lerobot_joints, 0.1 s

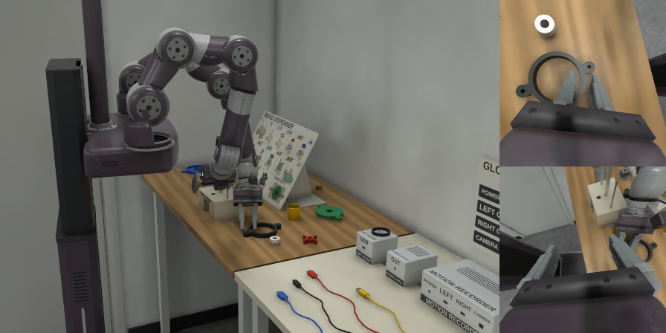R joints 2 29 56 109 94 50 -18, 252 -26 186, -8 76 -64, 100 10 -1, 94. L joints -7 59 58 53 71 37 17, 379 21 19, -12 -56 -82, -98 22 -1, 30. Torso joints 859. Base. Camera -63 -1762 803, 23 92 -30, 97 -24 0
{"right_j1.pos": 2.1, "right_j2.pos": 29.1, "right_j3.pos": 55.7, "right_j4.pos": 109.1, "right_j5.pos": 94.0, "right_j6.pos": 49.6, "right_j7.pos": -17.9, "right_grip.pos": 100, "left_j1.pos": -7.2, "left_j2.pos": 58.8, "left_j3.pos": 57.6, "left_j4.pos": 53.0, "left_j5.pos": 70.7, "left_j6.pos": 36.9, "left_j7.pos": 17.1, "left_grip.pos": 32, "t1.pos": 859.0, "forward.pos": 0.0, "left.pos": 0.0, "turn_left.pos": 0.0}

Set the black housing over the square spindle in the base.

{"right_j1.pos": 2.1, "right_j2.pos": 29.1, "right_j3.pos": 55.7, "right_j4.pos": 109.1, "right_j5.pos": 94.0, "right_j6.pos": 49.6, "right_j7.pos": -17.9, "right_grip.pos": 100, "left_j1.pos": -7.2, "left_j2.pos": 58.8, "left_j3.pos": 57.5, "left_j4.pos": 53.0, "left_j5.pos": 70.6, "left_j6.pos": 36.9, "left_j7.pos": 17.2, "left_grip.pos": 0, "t1.pos": 859.0, "forward.pos": 0.0, "left.pos": 0.0, "turn_left.pos": 0.0}
